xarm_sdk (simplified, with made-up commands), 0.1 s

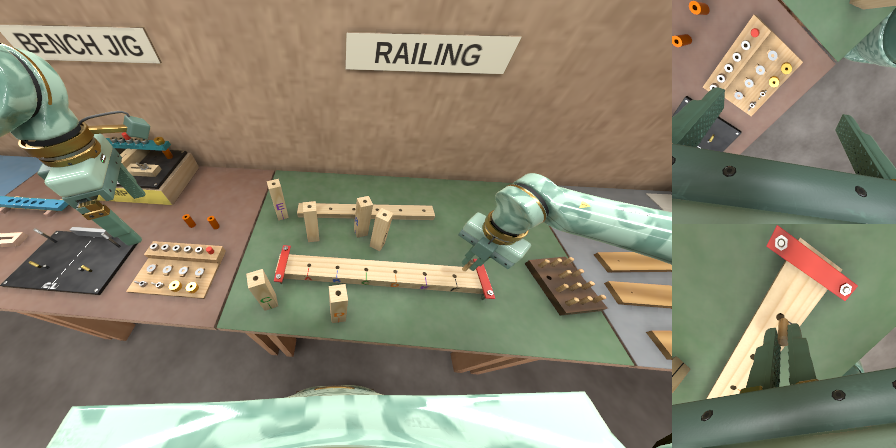R 391 -329 926, 0 0 -100, -77 -63 0, 10. L 406 352 1105, -1 0 -100, -92 -40 1, 110. Base. Head -1 52. Camera 126 -1 1417, 62 -1 -78, -2 -100 0
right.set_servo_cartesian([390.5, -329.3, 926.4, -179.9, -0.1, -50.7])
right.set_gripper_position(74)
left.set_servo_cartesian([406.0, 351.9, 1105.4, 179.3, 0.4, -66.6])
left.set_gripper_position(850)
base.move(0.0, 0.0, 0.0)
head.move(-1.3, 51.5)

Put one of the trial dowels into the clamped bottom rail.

right.set_servo_cartesian([391.1, -319.4, 921.0, -179.7, 0.0, -50.7])
right.set_gripper_position(0)
left.set_servo_cartesian([405.9, 351.6, 1105.5, 179.3, 0.4, -66.6])
